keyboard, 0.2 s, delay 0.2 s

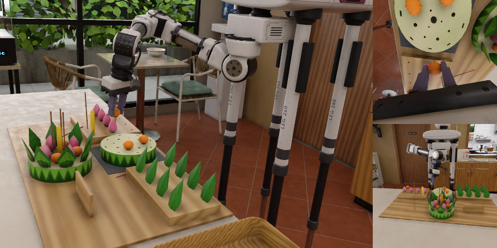R -203 383 1142, -15 98 13, -61 1 -79, 28. Base. Camera 517, 2 34 94, 100 -6 0

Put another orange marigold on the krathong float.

> d1 f17 s16 x27
